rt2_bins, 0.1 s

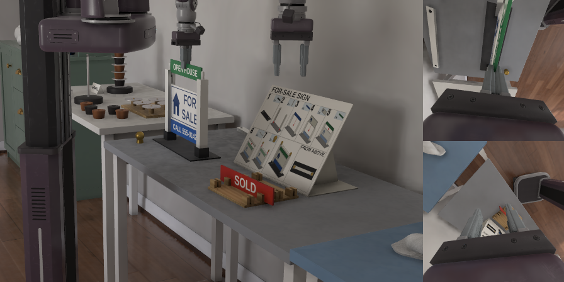R 504 -258 404, 1 0 -100, -100 0 -1, 51. L 208 579 311, -1 -1 -100, -89 -46 1, 4. Base. Camera 348 -1844 602, -2 97 -23, 100 2 2

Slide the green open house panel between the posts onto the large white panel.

0 128 128 128 128 128 128 115 128 128 126 128 128 128 255 128 128 128
